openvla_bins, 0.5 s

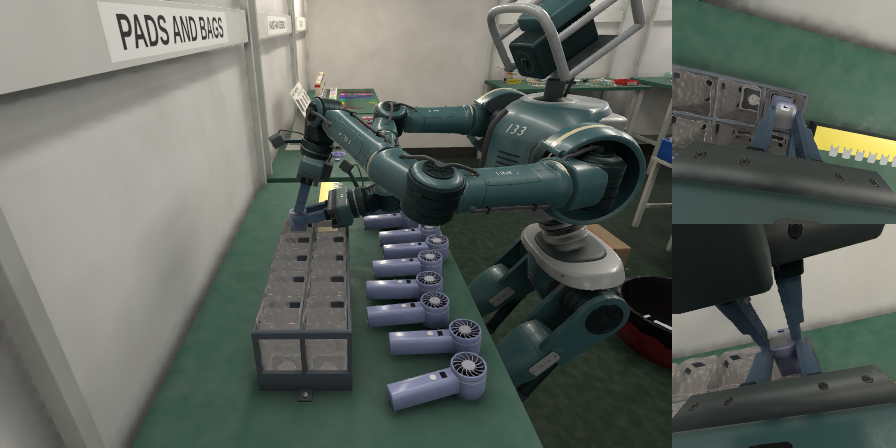R -83 -16 911, -96 23 13, 1 -45 89, 29. L -80 -43 896, -28 85 44, 2 -45 89, 27. Base. Camera 1351, -2 -89 -45

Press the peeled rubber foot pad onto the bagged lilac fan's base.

128 128 128 128 128 128 46 122 127 128 128 128 128 29 128 128 128
